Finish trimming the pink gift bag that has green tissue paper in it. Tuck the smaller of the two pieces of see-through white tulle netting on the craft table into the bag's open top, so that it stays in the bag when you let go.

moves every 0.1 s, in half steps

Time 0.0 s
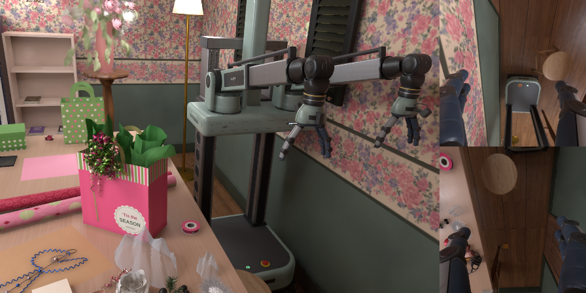C521 R571590485500600500593500537126t500425646i512574647m488574647e562534507 L650587516500600500407500463126t500575645i512426647m488426647e641532538

R500498500t500501500i500499500m500499500 L500498500
R488504496498504499500t500512500i500488500m500488500
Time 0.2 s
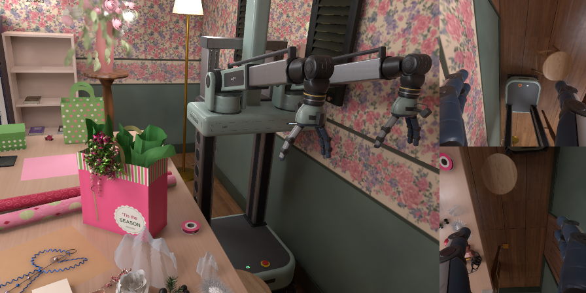C521 R571590485500600500593500537126t500425646i512573647m488573647e562534507 L650587516500600500407500463126t500575645i512426647m488426647e641532538

R470514488496510498500
R443530476495518497500t500511499i500489499m500489499 L499498502
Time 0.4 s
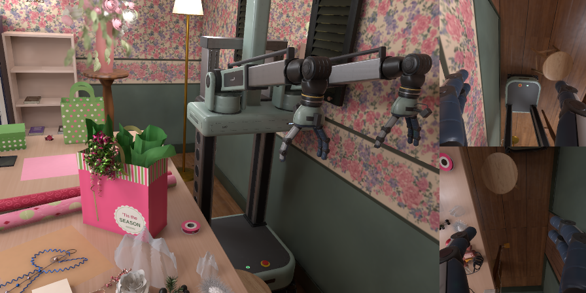C521 R568591484500600499594500534109t500436646i512563647m488563647e560535507 L650587516500600500407500463126t500575645i512426647m488426647e641532538

R419542465492526498500t500507499i500490499m500490499
R400552457490530497500t500506500i500489500m500489500
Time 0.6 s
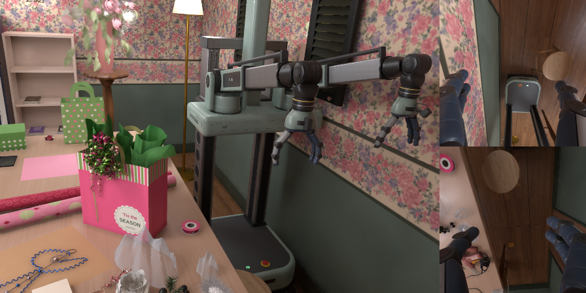C521 R562594481501600497596500527100t500440645i512557646m488557646e555538506 L650587516500600500407500463126t500575645i512426647m488426647e641532538

R392556455488534496500t500506500i500488500m500488500
R389558454488534496500t500506500i500495500m500495500
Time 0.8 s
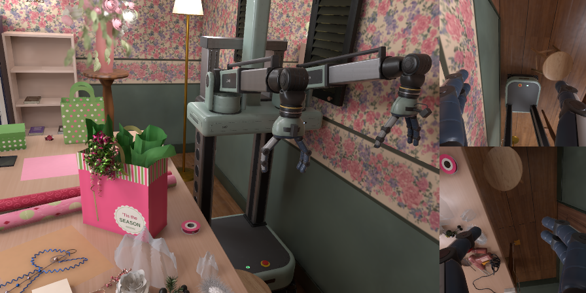C521 R554599477502600494598499519089t500444646i512550647m488550647e548542505 L650587516500600500407500463126t500575645i512426647m488426647e641532538

R387558453488536496500t500507500i500495500m500495500
R387560453488536498500i500499500m500499500
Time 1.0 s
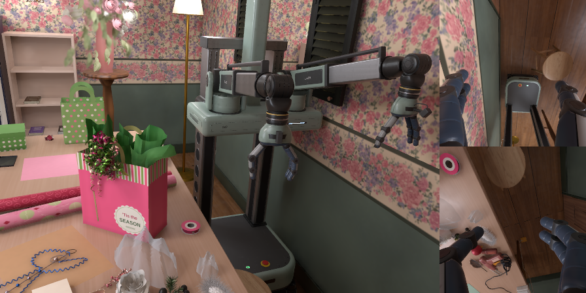C521 R545604473502600491600499509084t500447646i512549647m488549647e540546503 L650586516500600500407500463126t500575645i512426647m488426647e641532538

R387558453488536498500t500504501i500492500m500492500
R389560454488536498500t500502500i500499500m500499500
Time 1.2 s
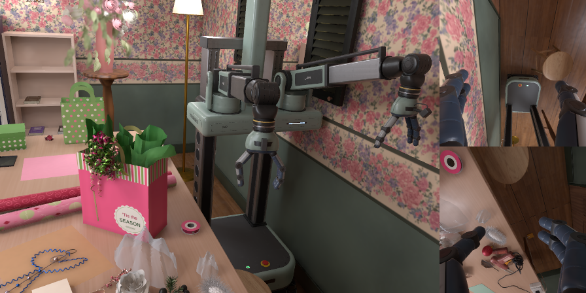C521 R538608470502599488600498502081t500449646i512547647m488547647e533550502 L650586516500600500407500463126t500575645i512426647m488426647e641532538

R390562452488534496500t500502500i500497500m500497500
R394568452490534497500t500514499i500491500m500491500
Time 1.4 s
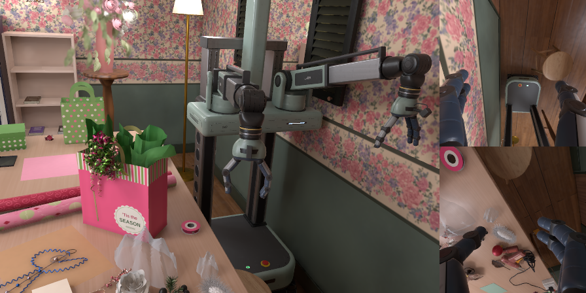C521 R528614466502599485599497490077t500451646i512545647m488545647e526554500 L650586516500600500407500463126t500575645i512426647m488426647e641532538

R399574452490532497500t500502500i500502500m500502500
R407584454490530497500
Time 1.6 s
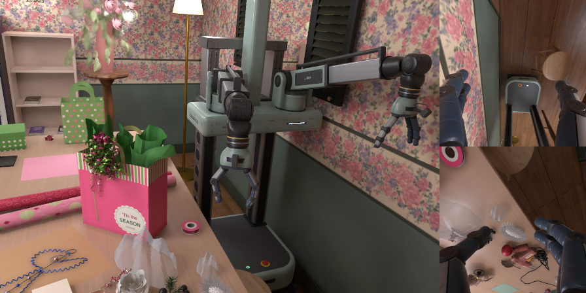C521 R520620462501598482598496482069t500456646i512543647m488543647e519559498 L650586516500600500407500463126t500575645i512426647m488426647e641532538

R416592454490526497500i500506500m500506500
R432594458492522498500
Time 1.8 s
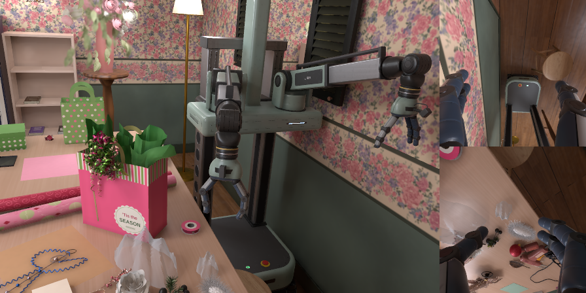C521 R514625459501598480597494476076t500453646i512546647m488546647e514565496 L650586516500600500407500463126t500575645i512426647m488426647e641532538

R451590464494516499500
R469576474
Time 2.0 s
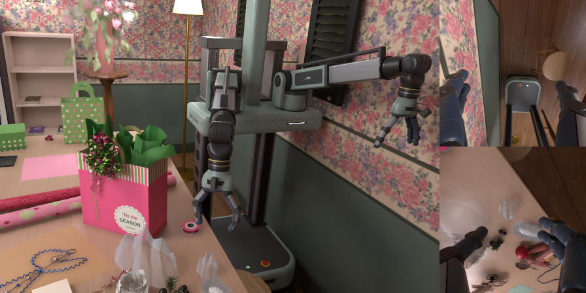C521 R509634455500598478595493471077t500453646i512547647m488547647e510572494 L650586516500600500407500463126t500575645i512426647m488426647e641532538

R483560482497506501500
R491540491
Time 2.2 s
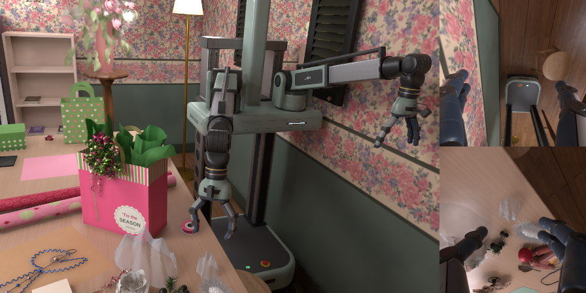C521 R508639453500598478595493469077t500453646i512547647m488547647e509577492 L650586516500600500407500463126t500575645i512426647m488426647e641532538

hold
hold
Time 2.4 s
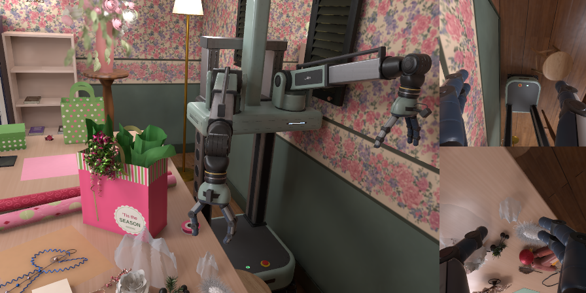C521 R507641453499598478595493469077t500453646i512547647m488547647e509579492 L650586516500600500407500463126t500575645i512426647m488426647e641532538

R500500500
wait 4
R502496501
hold
hold
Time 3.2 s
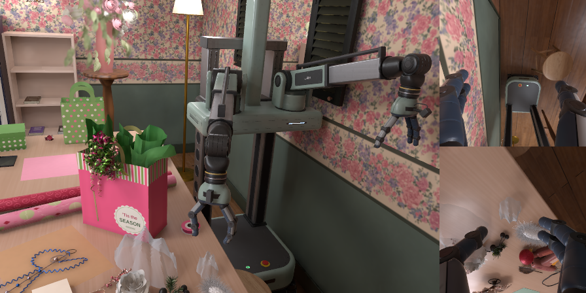C521 R508641453499597478595493469077t500453646i512547647m488547647e509579492 L650586516500600500407500463126t500575645i512426647m488426647e641532538

hold
R500520496t500505500i500495500m500495500
R499544490
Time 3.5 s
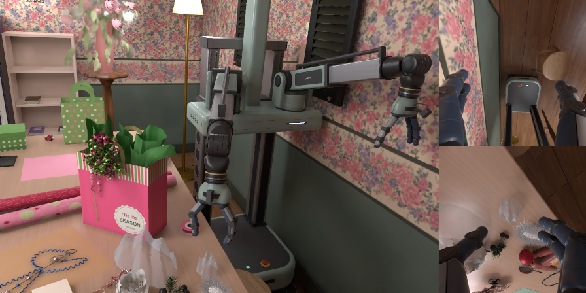C521 R508641453499597478595493469076t500453646i512546647m488546647e509579492 L650586516500600500407500463126t500575645i512426647m488426647e641532538

R497570485
R496582482t500504500i500495500m500495500
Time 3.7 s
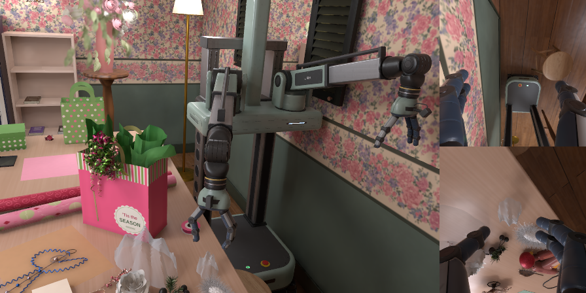C521 R507646452499597478595494469069t500457646i512543647m488543647e509584490 L650586516500600500407500463126t500575645i512426647m488426647e641532538

R497578485t500504500i500495500m500495500
R498566487t500504500i500495500m500495500
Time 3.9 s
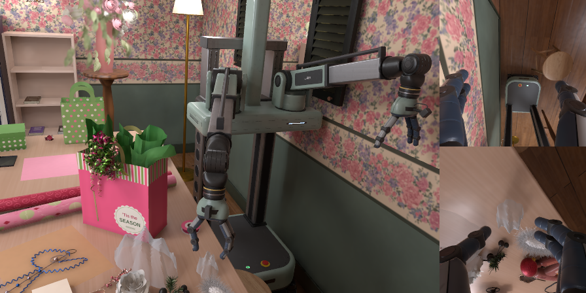C521 R507653450499598478595494469064t500459646i512540647m488540647e508589489 L650586516500600500407500463126t500575645i512426647m488426647e641532538

R499544490t500504500i500495500m500495500
Rt500505500i500495500m500495500
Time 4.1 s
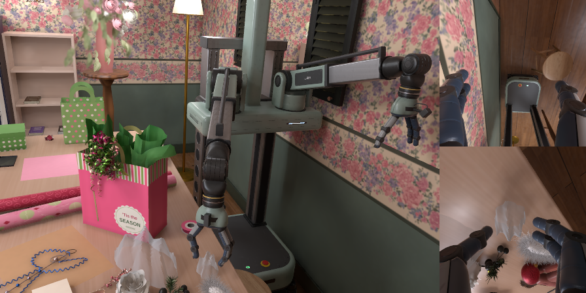C521 R507658449499598478595494469059t500461646i512537647m488537647e508593488 L650586516500600500407500463126t500575645i512426647m488426647e641532538

Rt500505500i500495500m500495500
Rt500505500i500495500m500495500
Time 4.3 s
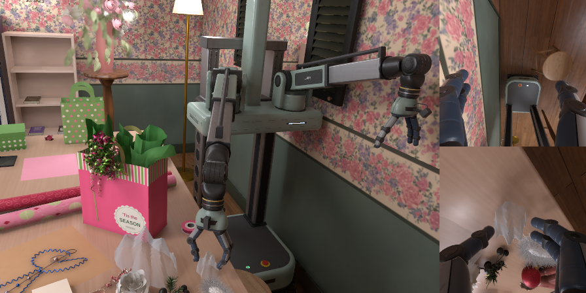C521 R507659449499597478595493469053t500464646i512535647m488535647e508594487 L650586516500600500407500463126t500575645i512426647m488426647e641532538

Rt500505500i500495500m500495500
Rt500506500i500495500m500495500
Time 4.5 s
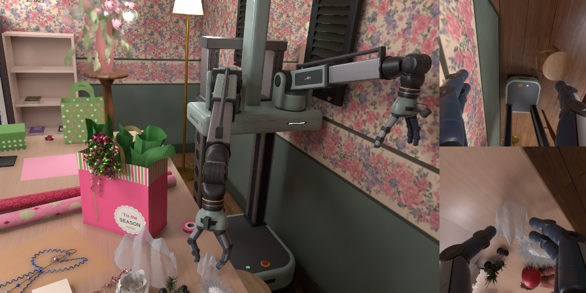C521 R507659449499597478595493469048t500467646i512532647m488532647e508594487 L650586516500600500407500463126t500575645i512426647m488426647e641532538

Rt500506500i500495500m500495500
Rt500506500i500495500m500495500
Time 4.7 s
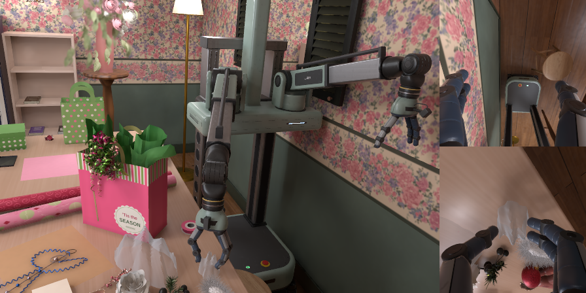C521 R507659449499597478595493469041t500470646i512529647m488529647e508594487 L650586516500600500407500463126t500575645i512426647m488426647e641532538

Rt500506500i500495500m500495500
Rt500506500i500495500m500495500
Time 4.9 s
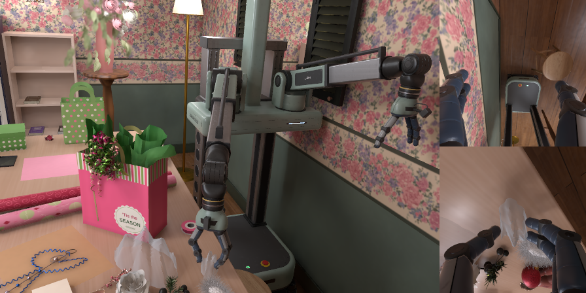C521 R507659449499597478595493469035t500474646i512526647m488526647e508594487 L650586516500600500407500463126t500575645i512426647m488426647e641532538

Rt500506500i500495500m500495500
Rt500506500i500495500m500495500
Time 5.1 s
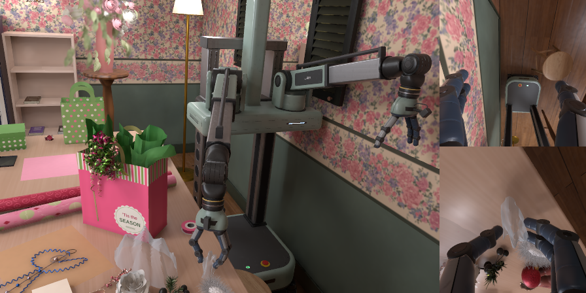C521 R507659449499597478595493469029t500477646i512523647m488523647e508594487 L650586516500600500407500463126t500575645i512426647m488426647e641532538

Rt500506500i500495500m500495500
Rt500506500i500495500m500495500
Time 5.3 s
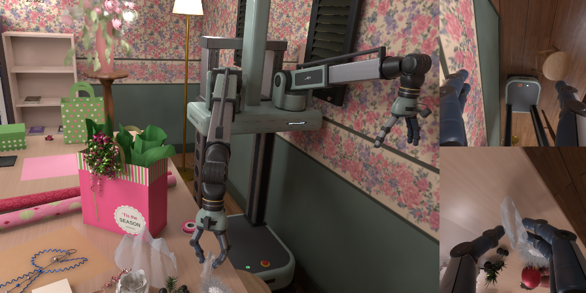C521 R507659449499597478595493469022t500481646i512521647m488521647e508594487 L650586516500600500407500463126t500575645i512426647m488426647e641532538

Rt500506500i500495500m500495500
Rt500506500i500494500m500494500
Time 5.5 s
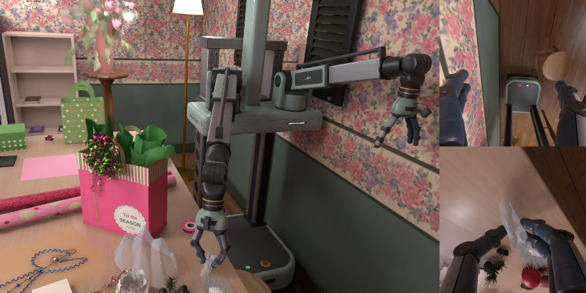C521 R507659449499597478595493469016t500485646i512518647m488518647e508594487 L650586516500600500407500463126t500575645i512426647m488426647e641532538

Rt500506500i500494500m500494500
Rt500506500i500494500m500494500
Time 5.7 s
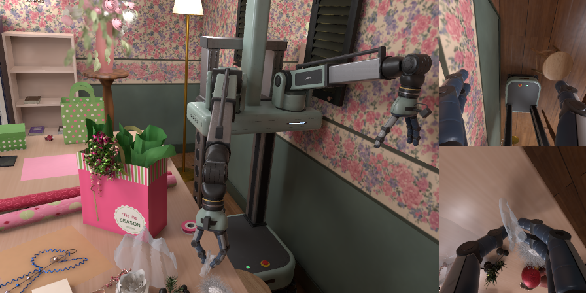C521 R507659449499597478595493469009t500488646i512514647m488514647e508594487 L650586516500600500407500463126t500575645i512426647m488426647e641532538

Rt500506500i500494500m500494500
Rt500506500i500494500m500494500
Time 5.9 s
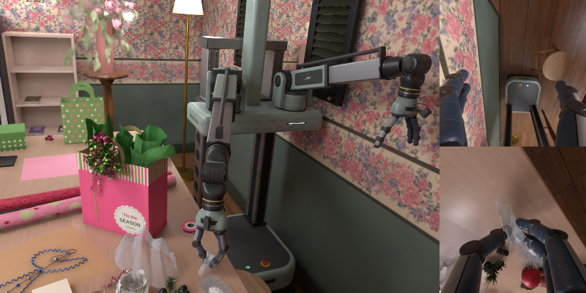C521 R507659449499597478595493469003t500491646i512511647m488511647e508594487 L650586516500600500407500463126t500575645i512426647m488426647e641532538

Rt500506500i500494500m500494500
Rt500506499i500494499m500494499
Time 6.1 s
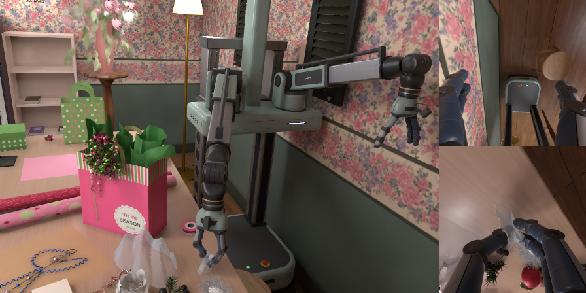C521 R507659449499597478595493469000t500494646i512508647m488508647e508594487 L650586516500600500407500463126t500575645i512426647m488426647e641532538

Ri500493499m500494499
Rt500503499i500493499m500493499
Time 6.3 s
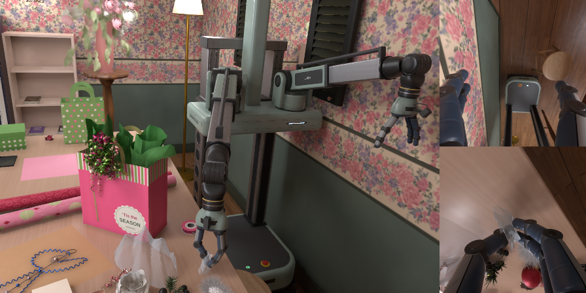C521 R507659449499597478595493469000t500495647i512507648m488507648e508594487 L650586516500600500407500463126t500575645i512426647m488426647e641532538

R501496503i500493499m500493499
R502480508t500508497i500495498m500495498
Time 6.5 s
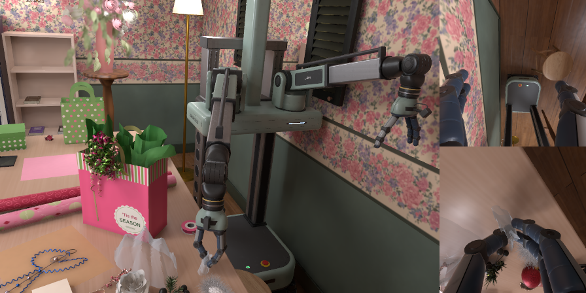C521 R507659449499597478595493469000t500494647i512506648m488506648e508594487 L650586516500600500407500463126t500575645i512426647m488426647e641532538

R503456515t500513494i500492496m500492496
R506424531500504500500t500516492i500489494m500489494
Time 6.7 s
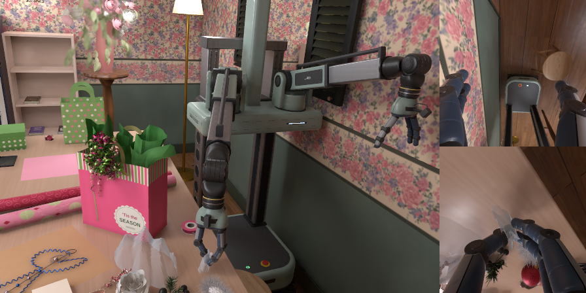C521 R507657450499597478595493469000t500494647i512506648m488506648e508593488 L650587516500600500407500463126t500575645i512426647m488426647e641532538

R506394544500508500500
R503378561499514497500
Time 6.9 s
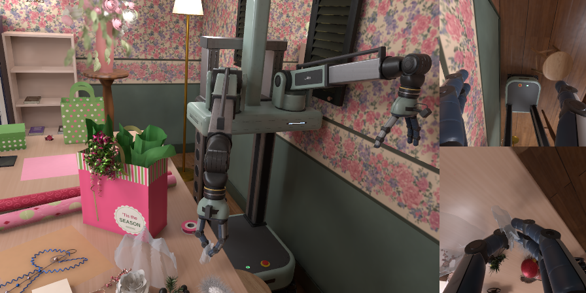C521 R508650453499597478594493467000t500495647i512506648m488506648e509587491 L650587516500600500407500463126t500575645i512426647m488426647e641532538

R499370572499520497500
R494374583500528496500
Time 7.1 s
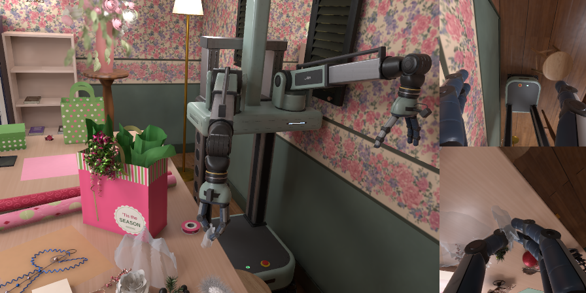C521 R508642456499597477593493465000t500495647i512506648m488506648e509578497 L650587516500600500407500463126t500575645i512426647m488426647e641532538

R487380591500536496500
R483386598501542494500
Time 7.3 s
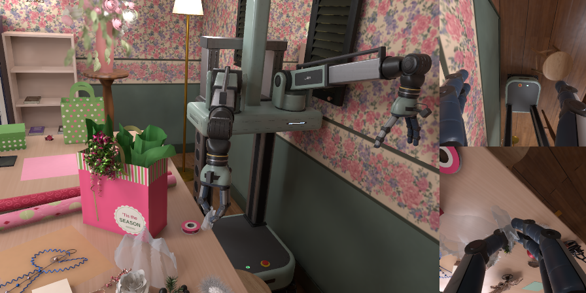C521 R507630465498597477589491455000t500495647i512506648m488506648e509570504 L650587516500600500407500463126t500575645i512426647m488426647e641532538

R479392602501546494500
R477396606500550491500
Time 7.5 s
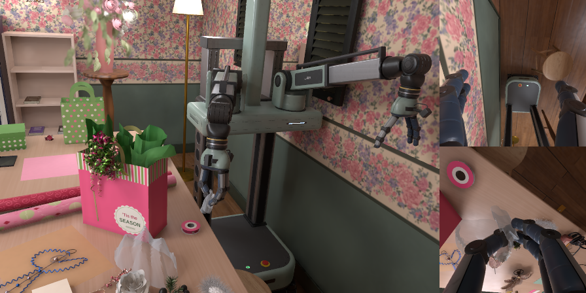C521 R506621472497597477583490445000t500495647i512506648m488506648e508563511 L650587516500600500407500463126t500575645i512426647m488426647e641532538

R475398609500552491500
R475400609500552491500
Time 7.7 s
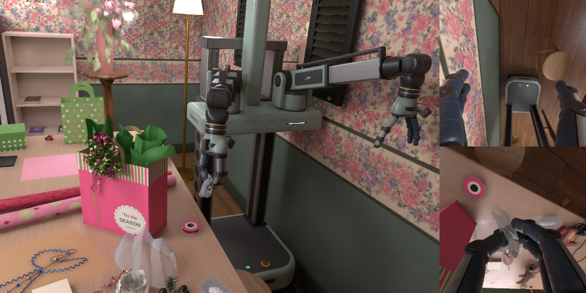C521 R504613481496597477574488434000t500495647i512506648m488506647e507556519 L650586516500600500407500463126t500575645i512426647m488426647e641532538

R473402608501552494500
R468406605499552493500
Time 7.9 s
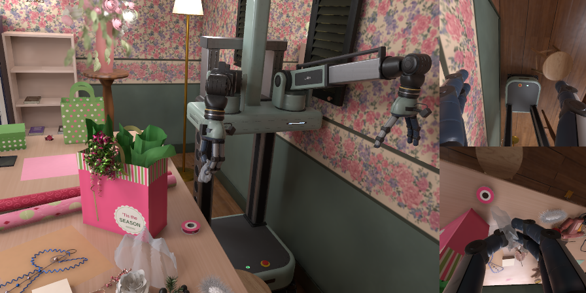C521 R502606489495597478564486425000t500495647i512506648m488506647e506550527 L650586516500600500407500463126t500575645i512426647m488426647e641532538

R460410603499552493500
R447418599499552490500
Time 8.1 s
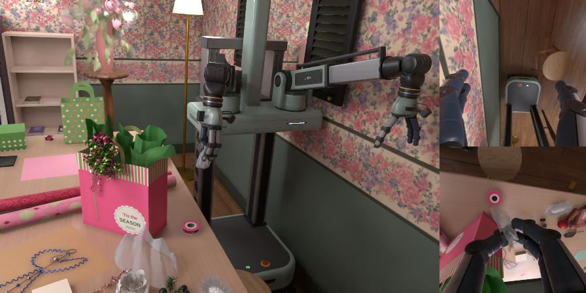C521 R499599497494597478553484416000t500495647i512506648m488506647e505545535 L650586516500600500407500463126t500575645i512426647m488426647e641532538

R432426593496552491500
R414436583494550490500
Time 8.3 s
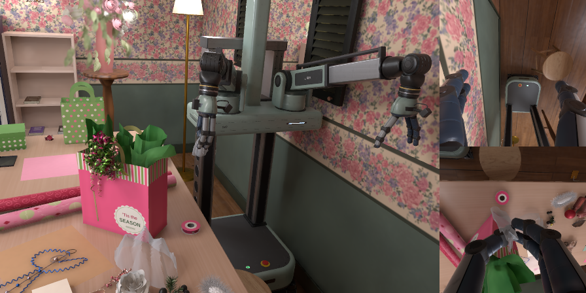C521 R494593505494597478540482410000t500495647i512506648m488506647e501540542 L650586516500600500407500463126t500575645i512426647m488426647e641532538

R399446577491550491500
R384458571491550491500
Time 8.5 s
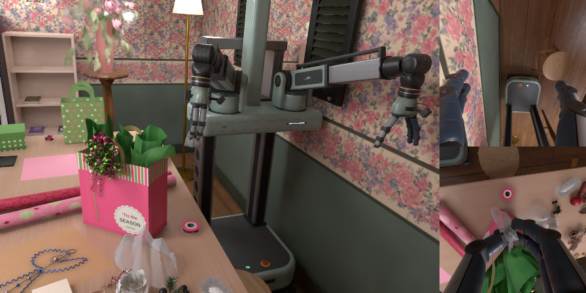C521 R487588511493597477527479406000t500495647i512506648m488506647e496537548 L650586516500600500407500463126t500575645i512426647m488426647e641532538

R373466563490550490500
R366472559490548490500
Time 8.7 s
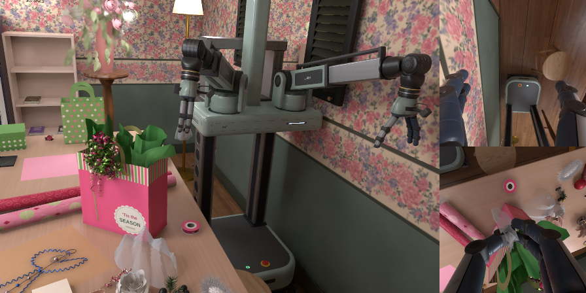C521 R477585516493597475513476404000t500495647i512506648m488506647e488535554 L650586516500600500407500463126t500575645i512426647m488426647e641532538

R363476556489546492500
R361480552486546492500
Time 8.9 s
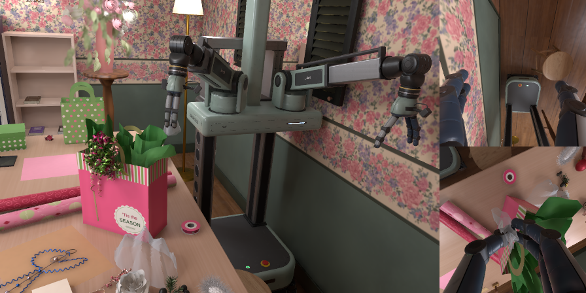C521 R469584520493596473503474404000t500495647i512506648m488506647e480534558 L650586516500600500407500463126t500575645i512426647m488426647e641532538

R360486549481546492500
R360496540477544492500
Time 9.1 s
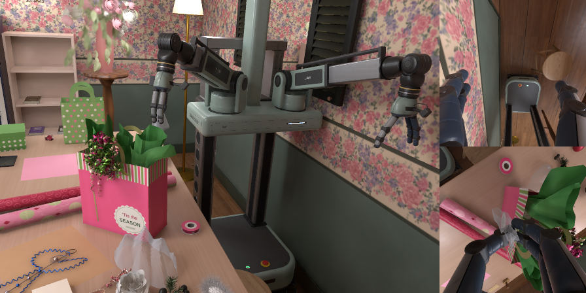C521 R456582524491595470488469406000t500495647i512506648m488506647e473534563 L650586516500600500407500463126t500575645i512426647m488426647e641532538

R363504531472542494500
R370514518468538496500
